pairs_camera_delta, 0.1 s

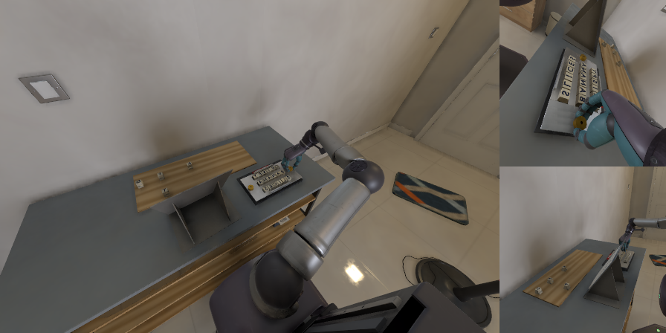R 213 8 876, 1 71 70, -98 16 -15, 19, tips 15 28 124, 24 60 125, 6 63 125, -9 40 63, -21 39 57. Base. Head -31 44. Camera 1411, 0 -71 -70

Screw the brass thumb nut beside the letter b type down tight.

position x=+0 y=+0 z=+1 rotation rx=+0.5 ry=+23.2 rz=+23.5 grip=-15 thumb thumb_x=+2 thumb_y=+18 thumb_z=-5 index index_x=-2 index_y=-9 index_z=-3 middle middle_x=+0 middle_y=-12 middle_z=-4 ring ring_x=+0 ring_y=+0 ring_z=-2 little little_x=+0 little_y=+0 little_z=-2 | base forward=+0 left=+0 turn_left=+0.0
